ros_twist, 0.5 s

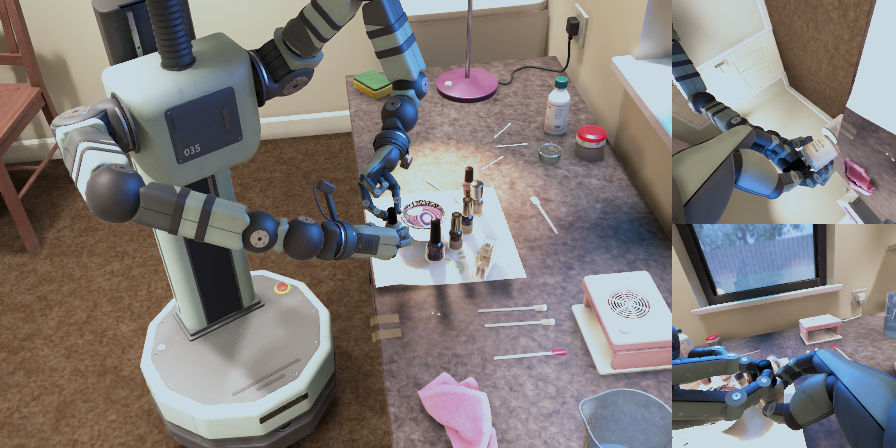R 510 176 117, -47 70 -53, 84 55 -1, 22, tips 11 20 105, 21 55 106, 7 54 106, -9 36 47. L 496 179 154, 91 -17 -37, 21 98 7, 11, tips 13 -28 104, 19 -51 105, 5 -52 105, -9 -37 47. Camera 1313 -381 955, -67 37 -64, 53 84 -8

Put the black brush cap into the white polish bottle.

right_twist: {linear: {x: 0.000, y: 0.000, z: 0.000}, angular: {x: 0.00, y: 0.00, z: 0.00}}
right_gripper: {position: 0.007}
right_thumb: {thumb_x: 0.000, thumb_y: 0.000, thumb_z: 0.000}
right_index: {index_x: 0.000, index_y: 0.000, index_z: 0.000}
right_middle: {middle_x: 0.000, middle_y: 0.000, middle_z: 0.000}
right_ring: {ring_x: 0.000, ring_y: 0.000, ring_z: 0.000}
left_twist: {linear: {x: 0.000, y: 0.000, z: 0.000}, angular: {x: 0.00, y: 0.00, z: 0.00}}
left_gripper: {position: 0.014}
left_thumb: {thumb_x: -0.002, thumb_y: 0.023, thumb_z: 0.006}
left_index: {index_x: 0.002, index_y: -0.013, index_z: 0.003}
left_middle: {middle_x: 0.000, middle_y: -0.013, middle_z: 0.004}
left_ring: {ring_x: 0.000, ring_y: 0.000, ring_z: 0.000}
